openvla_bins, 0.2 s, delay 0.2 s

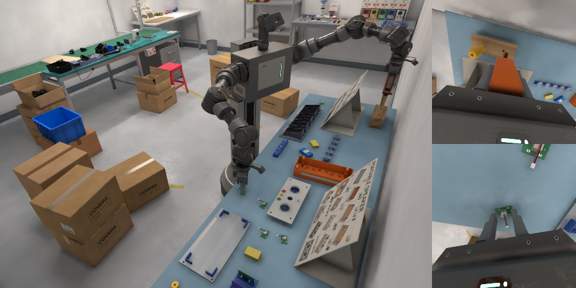R 127 206 1268, 5 82 57, -15 58 -80, 32. L 990 -340 1538, 6 82 57, -55 51 -67, 42. Base. Camera 931, -6 -82 -57

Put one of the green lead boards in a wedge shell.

128 129 129 128 129 126 0 128 128 128 128 128 128 74 128 128 128
